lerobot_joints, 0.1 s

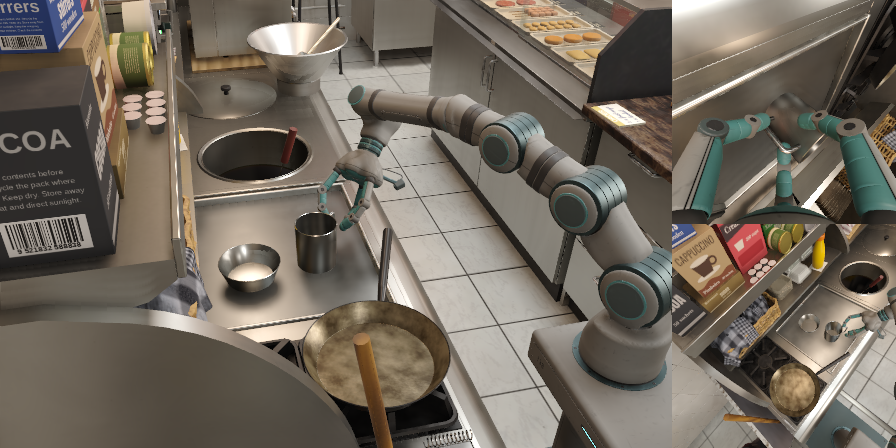R joints 62 51 12 40 45 94 -112, 460 -517 951, 51 53 -68, 47 49 74, 45, tips 0 -33 179, 28 16 179, -28 16 178. Camera 755 765 1840, -18 -81 -57, -98 22 0
{"j1.pos": 62.3, "j2.pos": 50.7, "j3.pos": 12.2, "j4.pos": 40.3, "j5.pos": 44.5, "j6.pos": 94.1, "j7.pos": -112.2, "grip.pos": 24, "thumb_x.pos": 0.0, "thumb_y.pos": -32.7, "thumb_z.pos": 178.8, "index_x.pos": 27.8, "index_y.pos": 16.2, "index_z.pos": 178.6, "middle_x.pos": -27.9, "middle_y.pos": 16.1, "middle_z.pos": 178.3}

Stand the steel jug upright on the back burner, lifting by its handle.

{"j1.pos": 62.5, "j2.pos": 53.4, "j3.pos": 10.8, "j4.pos": 37.5, "j5.pos": 46.0, "j6.pos": 96.2, "j7.pos": -111.2, "grip.pos": 25, "thumb_x.pos": 0.0, "thumb_y.pos": -32.8, "thumb_z.pos": 179.2, "index_x.pos": 28.1, "index_y.pos": 16.3, "index_z.pos": 178.7, "middle_x.pos": -28.4, "middle_y.pos": 15.9, "middle_z.pos": 178.9}
